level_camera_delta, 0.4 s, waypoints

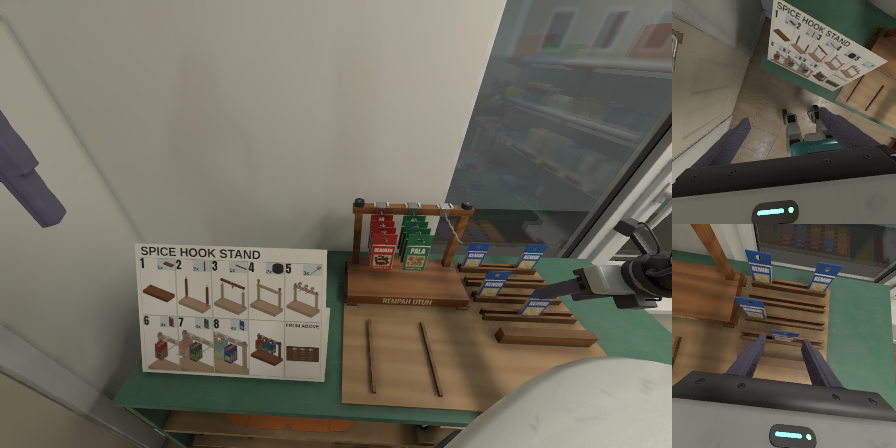R 518 456 352, 2 87 48, 100 0 -5, 67. L -303 106 135, 0 100 0, 87 0 50, 128. Base. Head -30 36. Camera 1385, 0 59 81, 100 0 0

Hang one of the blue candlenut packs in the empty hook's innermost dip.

R503551527500499499500 B500500500 E501500
